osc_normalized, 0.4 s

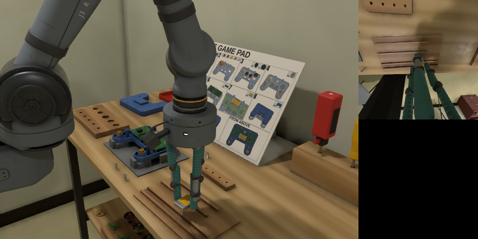R 402 -158 57, 1 0 -100, 81 -58 1, 34. Base. Camera 135 -668 486, 39 82 -41, 90 -43 0

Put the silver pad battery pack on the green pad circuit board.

[0.021, 0.250, 0.192, 0.028, -0.004, -0.429, 0.58, 0.000, 0.000, 0.000]
